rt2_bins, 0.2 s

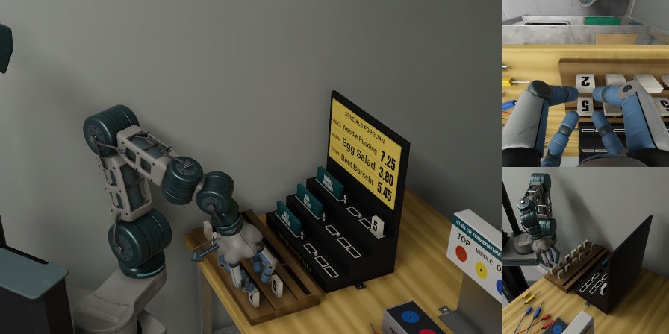R 299 -245 103, 27 -20 -94, 96 18 24, 36, tips 0 -27 157, 28 0 157, 0 28 158, -28 0 157. Base. Camera -806 -851 1101, 76 42 -49, 49 -87 0

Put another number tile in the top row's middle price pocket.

0 128 128 124 128 128 128 198 128 128 128 128 128 128 128 128 128 128 128 128 128 128 128
